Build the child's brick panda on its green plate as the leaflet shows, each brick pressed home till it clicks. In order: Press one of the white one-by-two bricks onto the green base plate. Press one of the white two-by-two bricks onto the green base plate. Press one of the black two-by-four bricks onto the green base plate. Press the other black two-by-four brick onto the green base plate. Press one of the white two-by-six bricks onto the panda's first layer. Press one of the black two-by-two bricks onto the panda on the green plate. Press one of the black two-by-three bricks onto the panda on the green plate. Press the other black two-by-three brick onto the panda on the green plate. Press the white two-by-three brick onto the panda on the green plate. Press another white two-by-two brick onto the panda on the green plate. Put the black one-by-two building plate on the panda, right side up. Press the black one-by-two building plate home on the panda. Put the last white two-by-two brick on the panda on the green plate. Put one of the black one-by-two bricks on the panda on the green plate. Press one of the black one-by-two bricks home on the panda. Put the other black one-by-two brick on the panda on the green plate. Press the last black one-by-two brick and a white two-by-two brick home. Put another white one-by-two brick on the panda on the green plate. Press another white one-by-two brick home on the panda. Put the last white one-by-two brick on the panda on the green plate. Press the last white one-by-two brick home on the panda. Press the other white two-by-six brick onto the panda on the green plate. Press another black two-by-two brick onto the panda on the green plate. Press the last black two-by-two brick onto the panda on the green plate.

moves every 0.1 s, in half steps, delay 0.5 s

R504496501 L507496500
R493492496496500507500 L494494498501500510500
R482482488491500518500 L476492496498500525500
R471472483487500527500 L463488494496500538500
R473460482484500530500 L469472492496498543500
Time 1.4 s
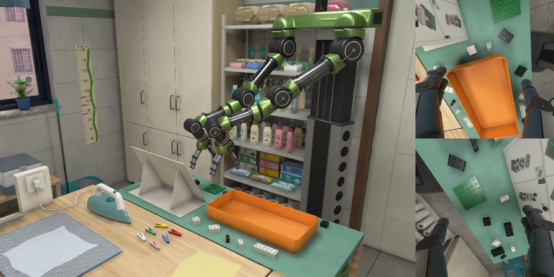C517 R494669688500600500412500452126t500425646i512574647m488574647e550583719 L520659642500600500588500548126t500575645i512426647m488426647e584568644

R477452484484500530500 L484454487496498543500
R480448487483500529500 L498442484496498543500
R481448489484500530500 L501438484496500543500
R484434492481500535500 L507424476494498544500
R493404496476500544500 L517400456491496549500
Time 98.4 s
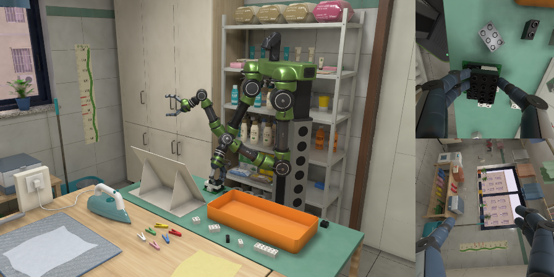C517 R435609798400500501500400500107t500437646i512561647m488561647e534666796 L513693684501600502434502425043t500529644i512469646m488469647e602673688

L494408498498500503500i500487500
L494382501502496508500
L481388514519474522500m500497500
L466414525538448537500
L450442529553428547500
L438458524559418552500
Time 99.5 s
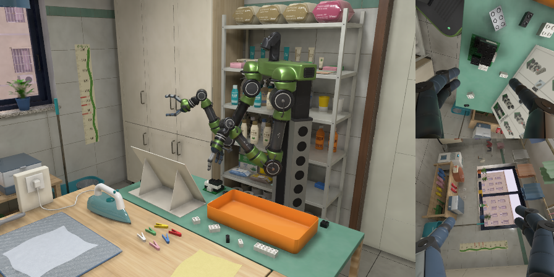C517 R435609798400500501500400500107t500437646i512561647m488561647e534666796 L506669687478596517455506411087t500552645i512448647m488448647e589673689

L462462448568410546500
L475466437569410544500
L486470431569410541500
L499480422570410539500
L511488418570410539500
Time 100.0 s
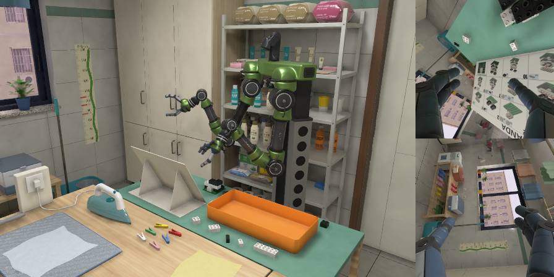C517 R435609798400500501500400500107t500437646i512561647m488561647e534666796 L490660687429565525509545411087t500552645i512448647m488448647e593673689

L524498417571410538500
L536508421572410533500
L546518425573408532500
L554528430574408530500
L563540441574410530500
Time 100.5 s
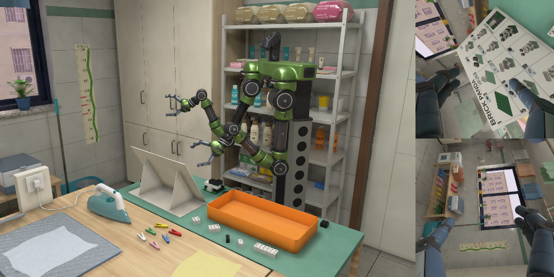C517 R435609798400500501500400500107t500437646i512561647m488561647e534666796 L484652673405531491532588464087t500552645i512448647m488448647e598673689

L568548452575410528500
L573556467574410526500
L575562481575410524500
L574568497577410522500
L573570510578410521500
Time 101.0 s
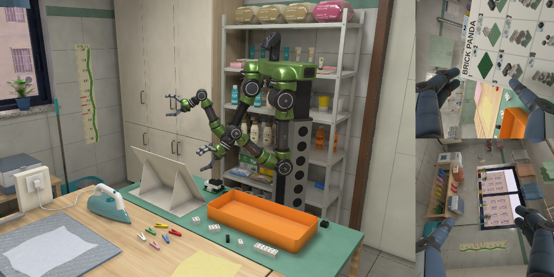C517 R435609797400500501500400500107t500437646i512561647m488561647e534666796 L492654654423526442507594534087t500552645i512448647m488448647e603673689

L567570526579410519500
L562570541580412517500
L554568556581412516500
L547564567582412514500
L535560577580414513500
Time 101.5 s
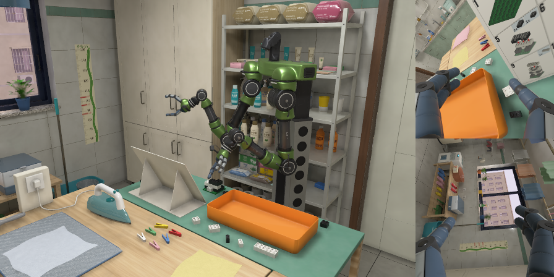C517 R435609797400500501500400500107t500437646i512561647m488561647e534666796 L508667647463555425453558566087t500552645i512448647m488448647e609672691

L525560577577418511500
L515560563560436507500
L510560543543458504500
L506542523522478503500
hold
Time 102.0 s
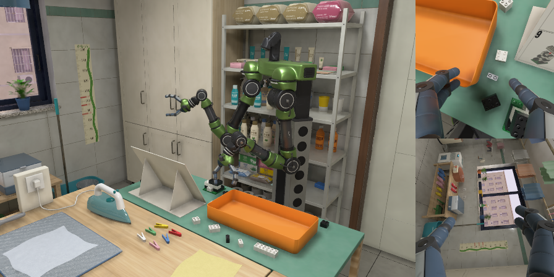C517 R435609797400500501500400500107t500437646i512561647m488561647e534666796 L522684657496591458409514538087t500552645i512448647m488448647e614671693

hold
hold
hold
L502516501t500491500i500509500m500508500
L502530504t500487500i500512500m500511500
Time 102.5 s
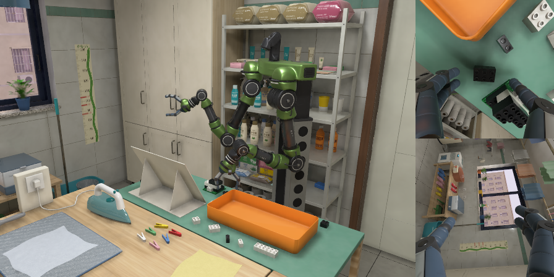C517 R435609797400500501500400500107t500437646i512561647m488561647e534666796 L525697670501600499400500497087t500552645i512448647m488448647e620670696

L502536504t500487500i500512500m500511500
L502530501499500502500t500488500i500512500m500512500
L503520499t500488500i500512500m500512500
Lt500488500i500512500m500512500
Lt500493500i500511500m500512500
Lt500492499i500506499m500506499
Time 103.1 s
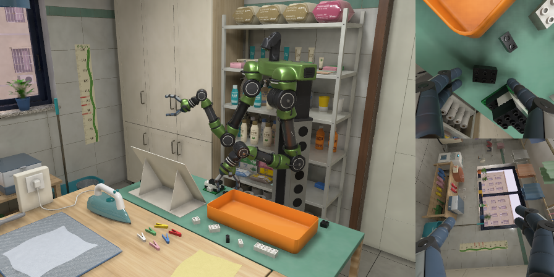C517 R435609797400500501500400500107t500437646i512561647m488561647e534666796 L526700671500600500400500496075t500546645i512454647m488454647e622669697

Lt500480494i500515496m500514496
L500500500t500468486i500523492m500523492
Lt500467485i500525491m500525491
L500494500t500467486i500528491m500527491
L500466500t500469487m500528491
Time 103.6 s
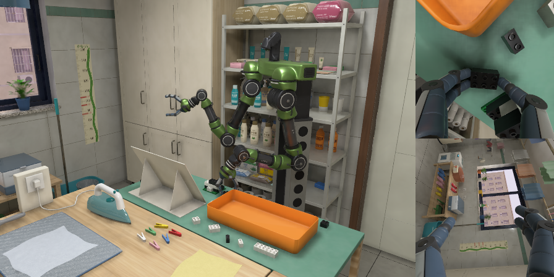C517 R435609797400500501500400500107t500437646i512561647m488561647e534666796 L526704671500600500400500496044t500531646i512469647m488469647e624669697

L496436495496504499500i500529490
L492414476477524499500
L489410452454548493500
L481418435435568490500
L472428426424580488500
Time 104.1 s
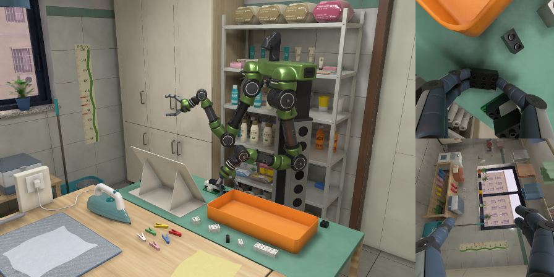C517 R435609797400500501500400500107t500437646i512561647m488561647e534666796 L525704671500600500400500496041t500527644i512469647m488469647e623669697

L460434430420584487500
L450432438420586487500
L440430453419588484500
L432428464420588483500
L426426482421588481500
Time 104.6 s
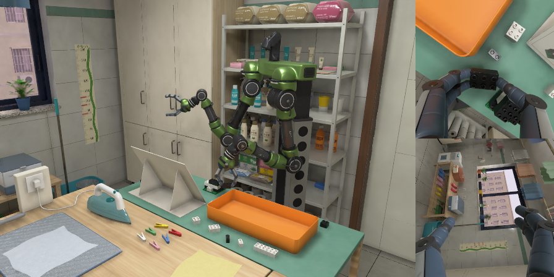C517 R435609797400500501500400500107t500437646i512561647m488561647e534666796 L523688663500597476402505520041t500527644i512469646m488469647e615671694

L423426497421588481500
L421428514421588478500
L422434527422588477500
L425440544423588475500
L429446556424590473500
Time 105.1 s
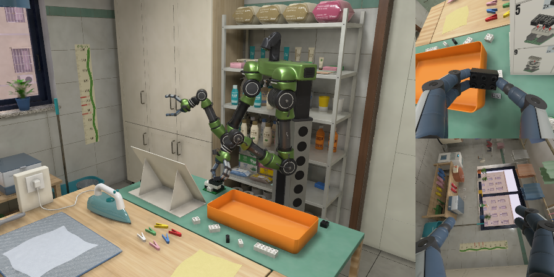C517 R435609797400500501500400500107t500437646i512561647m488561647e534666796 L511672649476568430435542563041t500527644i512469646m488469647e608672691

L435456569425590472500
L441464578423588471500
L452478586425588469500
L462486590426588467500
L476498590425588464500
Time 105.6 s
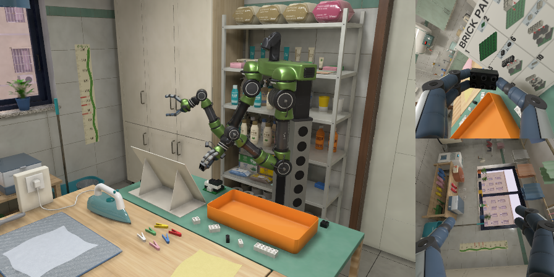C517 R435609797400500501500400500107t500437646i512561647m488561647e534666796 L492656652435531431488586549041t500527644i512469646m488469647e601673689

L486506589426588463500
L501516585427588461500
L510522579428586459500
L524530569428586457500
L532534560428586457500
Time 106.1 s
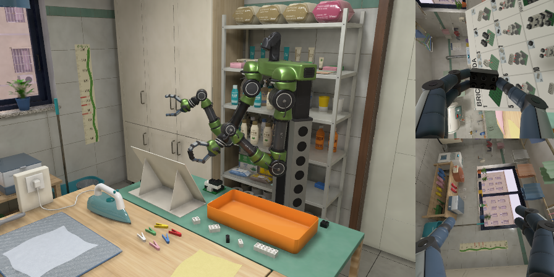C517 R435609797400500501500400500107t500437646i512561647m488561647e534666796 L479648670406522473526596487041t500527644i512469646m488469647e594673689

L543538548429586455500
L550538536428584452500
L558538522431584449500
L561538509432584447500
L561542495433584446500
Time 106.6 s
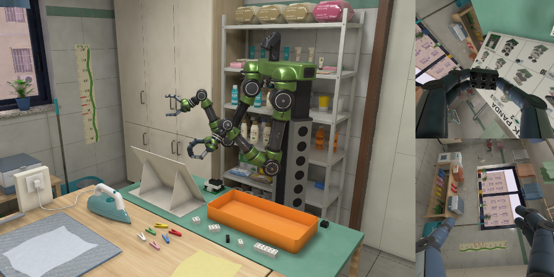C517 R435609798400500501500400500107t500437646i512561647m488561647e534666796 L478653690414548517519561423041t500527644i512469646m488469647e587672689

L559552487436580445500
L547576483448562451500
L533600486466542461500
L521598490482522473500
L513578494493510486500
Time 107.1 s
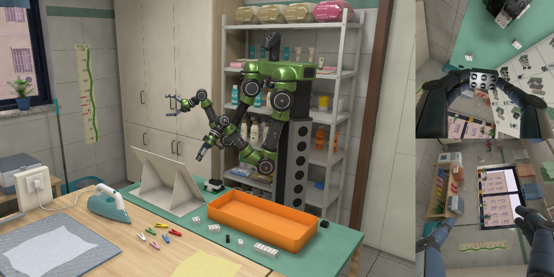C517 R435609798400500501500400500107t500437646i512561647m488561647e534666796 L490662698456587524473513405041t500527644i512469646m488469647e581672691

L508544498
L504520501
hold
hold
Lt500470488i500530489m500529490
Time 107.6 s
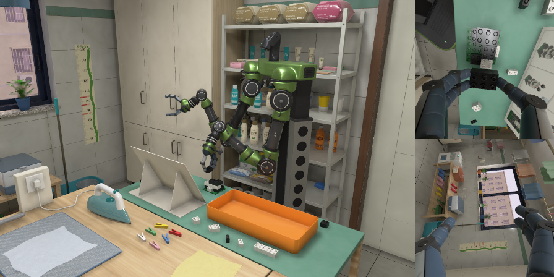C517 R435609798400500501500400500107t500437646i512561647m488561647e534666796 L500680695496600501436498423041t500527644i512469646m488469647e584672691

hold
hold
hold
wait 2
L499500497502500497500
L498504496504500493500
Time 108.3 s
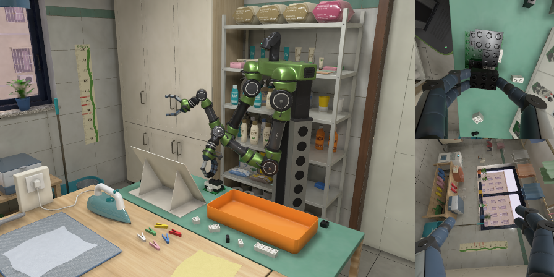C517 R435609798400500501500400500107t500437646i512561647m488561647e534666796 L501686695498600501435499424041t500527644i512470646m488469646e587672691

L499518497
L501530498
L504530498
L504522498
L504514498
L503510499
L501512498
L501514498
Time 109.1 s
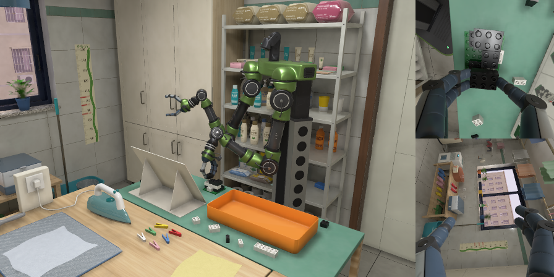C517 R435609798400500501500400500107t500437646i512561647m488561647e534666796 L500689694501600502435503424041t500527644i512470646m488469646e586672691

L503518499
L503522499
L501518498
Lt500468487i500528492m500527492
L501512498
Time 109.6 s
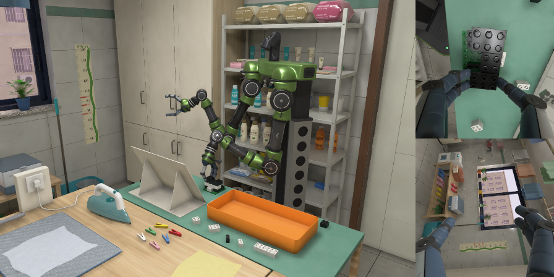C517 R435609798400500501500400500107t500437646i512561647m488561647e534666796 L501693694501600502435503424041t500527644i512470646m488469646e588673690

L503506499
hold
hold
hold
hold
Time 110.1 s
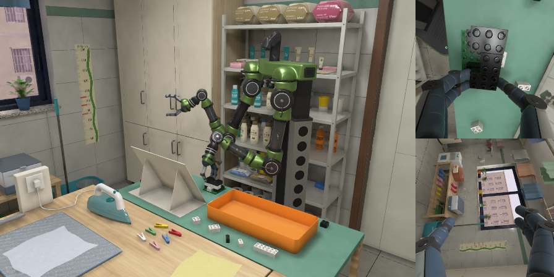C517 R435609798400500501500400500107t500437646i512561647m488561647e534665796 L501694694501600502435502424041t500527644i512470646m488469646e589673690

hold
L503502499t500476491i500522494m500521494
L503500499t500491498i500508499m500508499
L503498499t500501500i500499500m500499500
Lt500502500i500498500m500498500
Lt500503500i500497500m500497500
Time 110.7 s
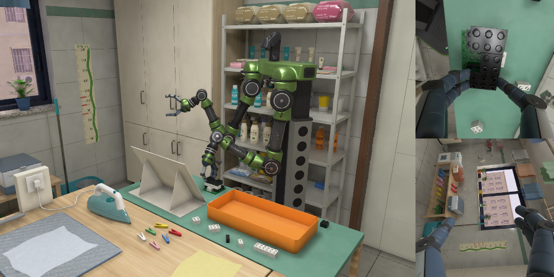C517 R435609798400500501500400500107t500437646i512561647m488561647e534666796 L501693694501600502435503424041t500527644i512469646m488469646e589673690

L503496499t500503500i500496500m500496500
L501482498t500507501i500495500m500495500
L501468498t500507501i500497500m500497500
L501464498t500505501m500499500
L502470501
L502482501
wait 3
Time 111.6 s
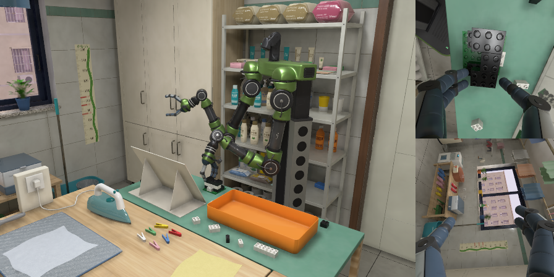C517 R435609798400500501500400500107t500437646i512561647m488561647e534666796 L501691694501600503435503424055t500536645i512463646m488463647e588673690

L503488473500494500500t500496500i500504500m500504500
L504478443500486500500t500495500i500505500m500505500
L505478402500476500500t500495500m500505500
L507486375500470500500i500502500m500502500
L507492356498466499500t500489498i500509499m500509499
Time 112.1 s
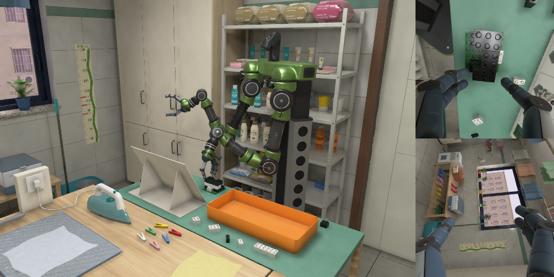C517 R435609798400500501500400500107t500437646i512561647m488561647e534666796 L501687694501600502435503424057t500538645i512463646m488463647e586672691

L509496350497464501500t500496499i500503499m500503499
L507496349496462499500t500490498i500508499m500509499
L507498349496462499500t500505501i500498500m500498500
L507496349496462499500i500497501
L508498347497464501500
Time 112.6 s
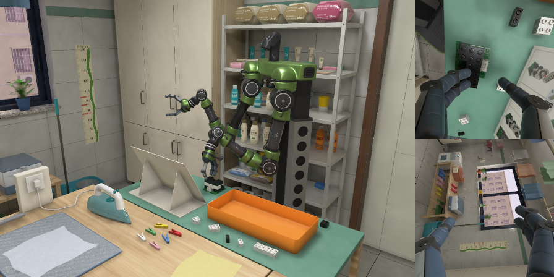C517 R435609798400500501500400500107t500437646i512561647m488561647e534666796 L501684680501600503444503417048t500533645i512467647m488467647e584672689

L508496347497464501500
L508496347497464501500
L507496349496462499500
L507496349496462499500
L506498347496462499500
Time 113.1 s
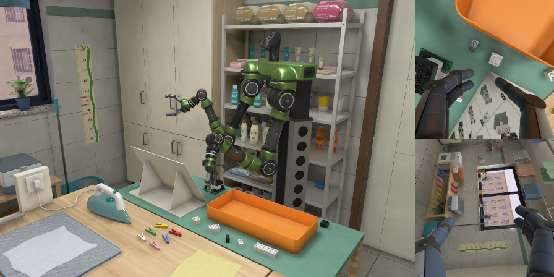C517 R435609798400500501500400500107t500437646i512561647m488561647e534666796 L503683646501600502470502405040t500529645i512472646m488472646e579671683

L508504351497464501500
L507530367497468501500
L506558394497474501500
L503576435497484501500
L501574469
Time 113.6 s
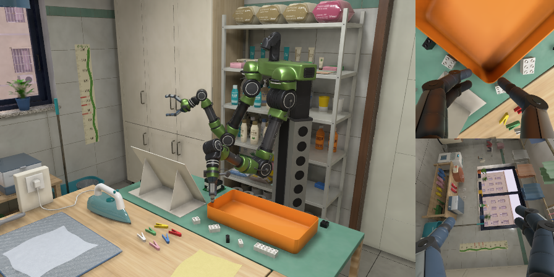C517 R435609797400500501500400500107t500437646i512561647m488561647e534666796 L504683612500600501498501400045t500532645i512470647m488470646e569667670

L500552493
L502524501
hold
hold
hold
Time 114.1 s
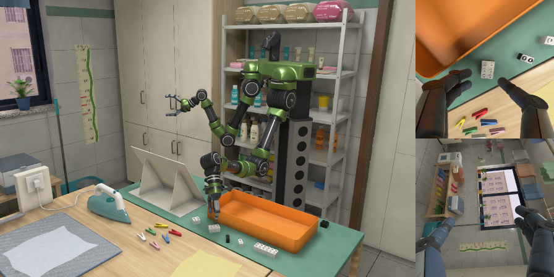C517 R435609797400500501500400500107t500437646i512561647m488561647e534666796 L505693584500600501521501402045t500532645i512470647m488470646e563661657

hold
hold
L501498503
hold
hold
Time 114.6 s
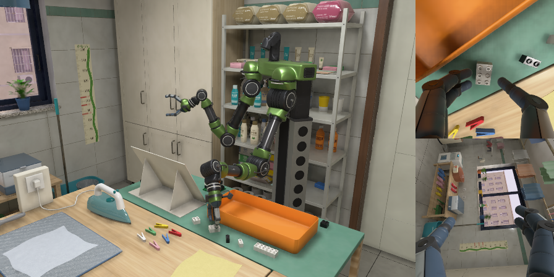C517 R435609797400500501500400500107t500437646i512561647m488561647e534666796 L505698584500600500521500402045t500532645i512470647m488470646e564661658

hold
L501512503
L499526504
L499532504
L501528503
L502518501
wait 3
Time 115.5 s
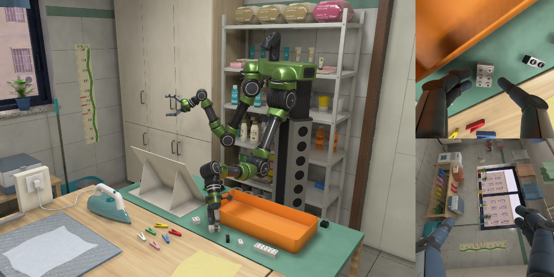C517 R435609797400500501500400500107t500437646i512561647m488561647e534666796 L505701584500600500521500402045t500532645i512470647m488470646e564662658

Lt500496500i500504500m500503500
Lt500488500i500512500m500511500
Li500512500
Lt500490500i500511500m500511500
Lt500492498i500506498m500505499
Lt500480491i500515494m500514495
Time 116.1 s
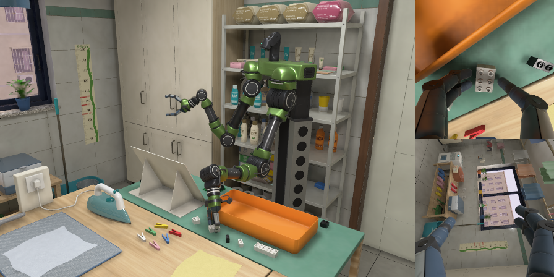C517 R435609797400500501500400500107t500437646i512561647m488561647e534666796 L505704584500600500521500402045t500532645i512470647m488470646e564662659

Lt500469483i500524489m500523490
Lt500471485i500523490m500522490
Lt500470485i500527489m500526489
Li500528488m500527489
hold
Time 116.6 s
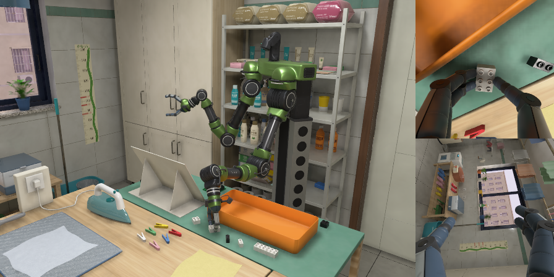C517 R435609797400500501500400500107t500437646i512561647m488561647e534666796 L505704584500600500521500402027t500523646i512478647m488478647e564662659

hold
L502468501
L501434506500496500500
L501396520499480502500
L502382540497460505500
L504400558482442524500
